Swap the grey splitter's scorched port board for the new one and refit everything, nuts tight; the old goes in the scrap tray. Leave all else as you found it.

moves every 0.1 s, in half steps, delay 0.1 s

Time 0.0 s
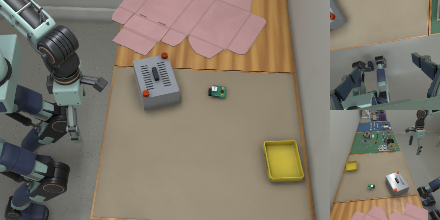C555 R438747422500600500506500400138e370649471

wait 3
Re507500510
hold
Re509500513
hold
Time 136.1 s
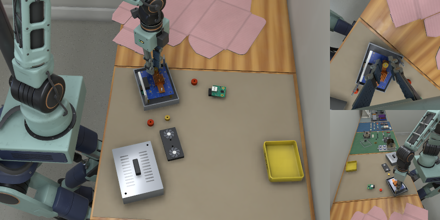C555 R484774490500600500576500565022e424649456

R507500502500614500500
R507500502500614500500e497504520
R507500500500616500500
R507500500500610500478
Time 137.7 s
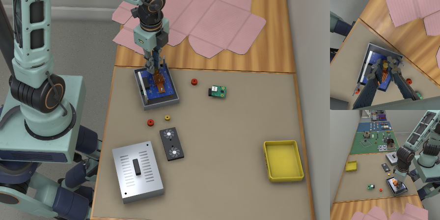C555 R483774490500600500548500588014e424649455

R500500500500486500500
R500500500500496500500
hold
hold
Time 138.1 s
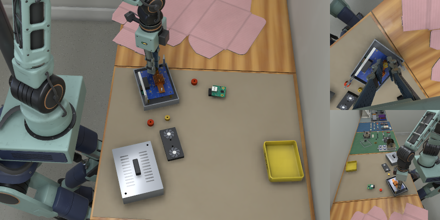C555 R483774489500600500539500592014e424649454

R502500503500548500510
R505500506500596500507
R506500505500614500500e496504518
R505500504500616500500
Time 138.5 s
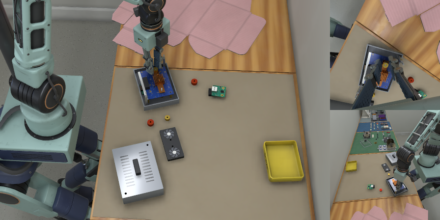C555 R484774490500600500588500548022e424649457

R505500504500616500500
R508500501500616500500
R509500498500616500500
R506500498500610500478e495504516
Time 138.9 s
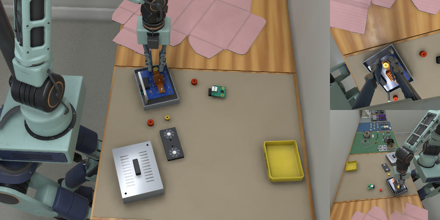C555 R486774491500600500593500464022e424650459

R503500498500574500500
hold
R498500501500466500500
R494500502500412500500
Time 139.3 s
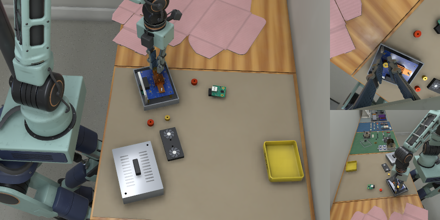C555 R486774490500600499588500453015e423650461

R493500500500388500500
R493500500500384500500
R493500498500384500500
R493500498500382500500
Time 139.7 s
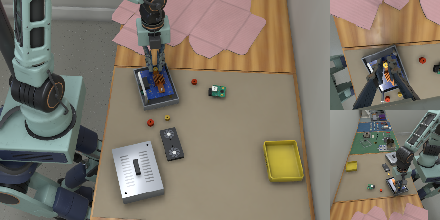C555 R484774490500600500589500546014e424650457

R494500495500384500500e498498494
R496500495500392500500
R498500497500424500500
R499500498500470500510
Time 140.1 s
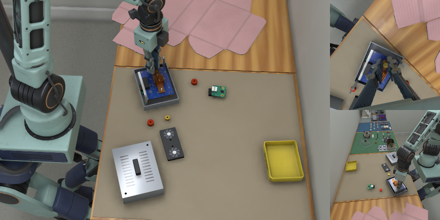C555 R483774490500600500545500589014e424649455

R502500503500534500507
R504500505500588500500
R506500505500610500500
R507500502500614500500
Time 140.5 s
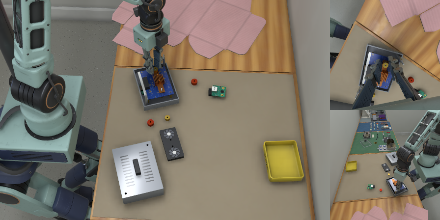C555 R484774490500600500588500548022e424649456

R507500502501616502500
R507500502501616502500e497504520
R507500500500616500500
R507500500500610500478
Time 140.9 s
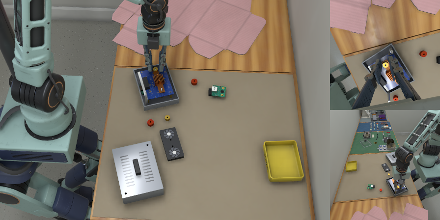C555 R486774491500600500593500464022e423650460

R505500496500576500500
hold
R497500500500466500500
R494500502500412500500
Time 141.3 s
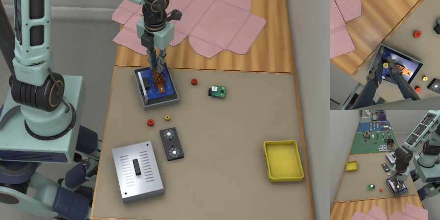C555 R486774490500600500588500453015e423650460

R492500503500388500500
R493500500500384500500
R492500499500384500500e498498491
R493500498500384500500
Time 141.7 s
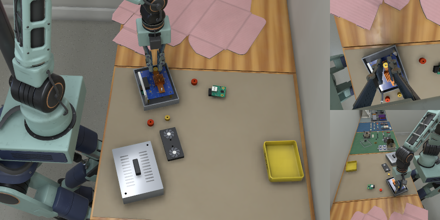C555 R484774490500600500593500536014e424650457

R494500495499384498500
R496500495499390498500
R498500497500426500500
R499500498500470500510
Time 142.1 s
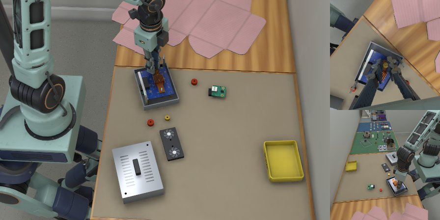C555 R483774490500600500544500590014e424649455

R501500502500534500507
R504500505500588500500
R506500505500612500500
R506500505500616500500e497504520
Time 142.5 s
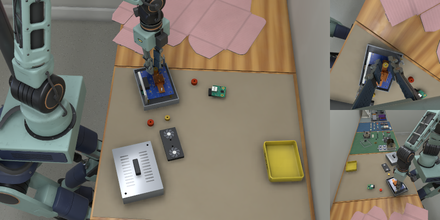C555 R484774490500600500582500557022e424649456

R507500502501616502500e495504521
R507500502501616502500
R509500498500616500500
R508500497500610500478
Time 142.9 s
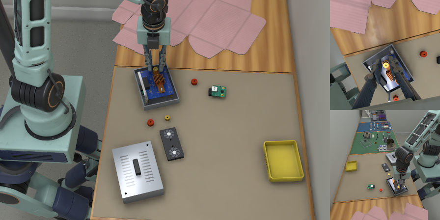C555 R486774491500600500597500474022e423650459

R503500498500576500500
R502500499
R498500501500466500500
R494500502500412500500
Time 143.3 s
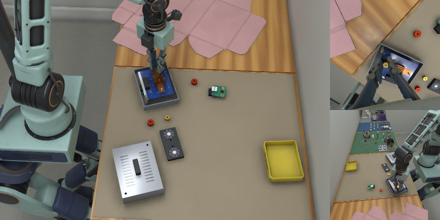C555 R486774491500600500592500461015e424650460

R491500502500388500500
R493500500500384500500e498498491
R492500499500384500500
R493500498499384498500
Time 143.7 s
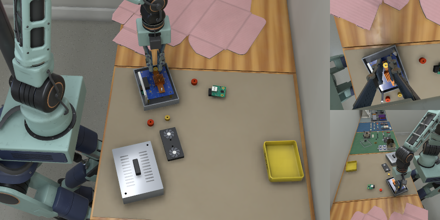C555 R484774491500600500594500535014e424650457

R494500495499382498500
R495500494500390500500
R498500497500426500500
R499500498500470500510
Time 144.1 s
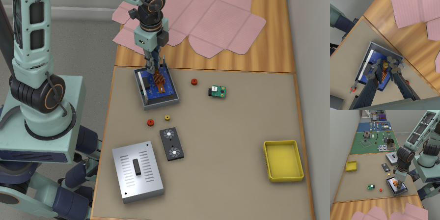C555 R483774489500600500543500590014e424649454

R501500502500534500507
R504500505500588500500
R506500505500612500500e499502518
R506500505500616500500e498502521
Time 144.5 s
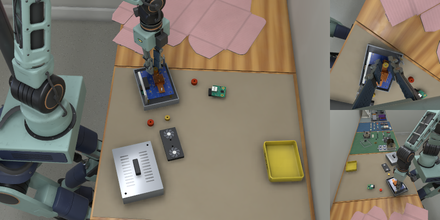C555 R484774490500600500582500557022e424649456

R508500504500614500500e497504517
R508500501500616500500e498504514
R509500498500616500500
R506500498500608500478
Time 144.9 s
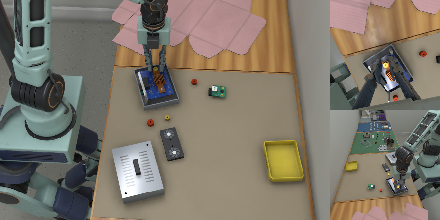C555 R486774491500600500593500464022e423650460

R503500498500574500500
hold
R497500500500466500500
R494500502500412500500
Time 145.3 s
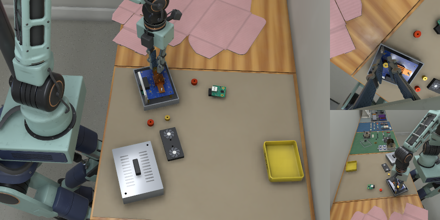C555 R486774491500600500592500462015e423650460

R494500502500388500500
R493500500500384500500e500498490
R493500498500384500500
R493500498500384500500
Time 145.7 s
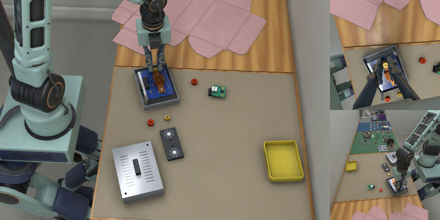C555 R484774490500600500589500546014e424650457

R494500495500384500500
R496500495500392500500
R498500497500426500500
R499500498500462500500
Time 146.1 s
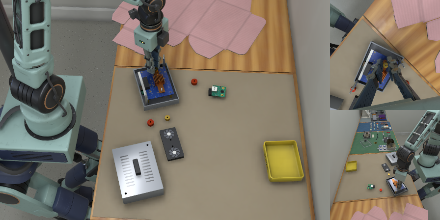C555 R483774490500600500545500589014e424649454

R500500500500486500500
hold
hold
R502500503500548500510
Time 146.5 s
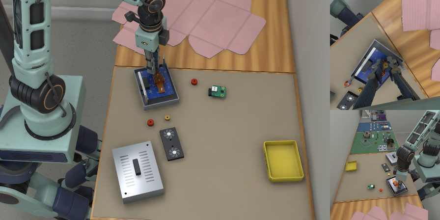C555 R483774489500600500543500590014e424649454

R505500506500596500507e496502515
R506500505500614500500
R505500504500616500500
R507500502500618500500
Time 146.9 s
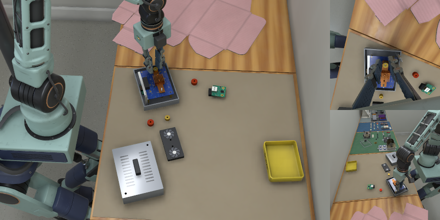C555 R484774490500600500593500538022e424649457

R508500501500616500500
R507500500500614500500e496504518
R508500497500608500478
R503500498500576500500
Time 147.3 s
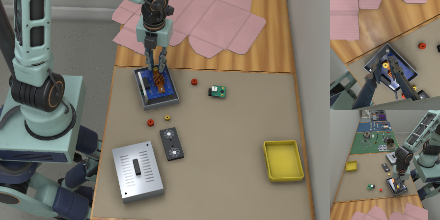C555 R486774491500600500590500456022e423650460

hold
R497500500500466500500
R495500504500412500500
R492500503500388500500
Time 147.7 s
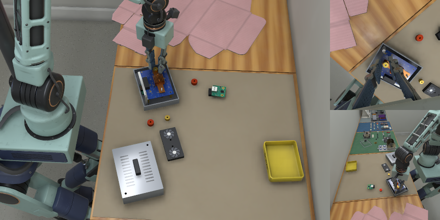C555 R485774491500600500598500483016e424650459

R492500499500386500500
R493500498500384500500
R492500496498384501500
R494500495500384500500
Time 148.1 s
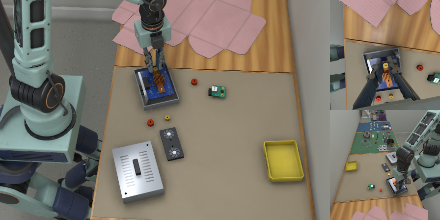C555 R484774490500600500584500555015e424649456

R495500494500390500500e496498495
R498500497500424500500e497500500
R499500498500470500510
R502500503500534500506
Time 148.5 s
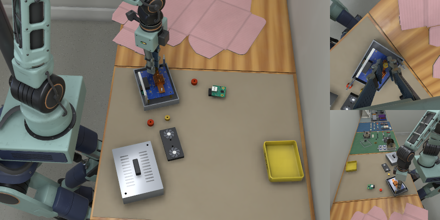C555 R483774489500600500542500591017e424649455

R504500505500588500500
R505500506500612500500
R506500505500616500500
R508500504500616500500
